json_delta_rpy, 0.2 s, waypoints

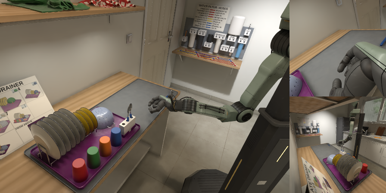R 166 618 106, 7 81 -58, 100 -9 -1, 9, tips 22 36 128, 24 76 130, 8 52 89, -13 49 80. Base. Camera -713 765 726, 85 -11 -52, -8 -99 9

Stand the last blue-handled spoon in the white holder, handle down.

{"arm": {"position": {"x": 88.6, "y": -53.4, "z": -12.0}, "rotation": {"roll": -18.0, "pitch": 2.9, "yaw": 7.8}, "thumb": {"thumb_x": 0.0, "thumb_y": 0.1, "thumb_z": 0.0}, "index": {"index_x": -0.1, "index_y": -0.2, "index_z": 0.9}, "middle": {"middle_x": 0.0, "middle_y": 0.2, "middle_z": -0.2}, "ring": {"ring_x": 0.0, "ring_y": 0.0, "ring_z": -0.3}}}
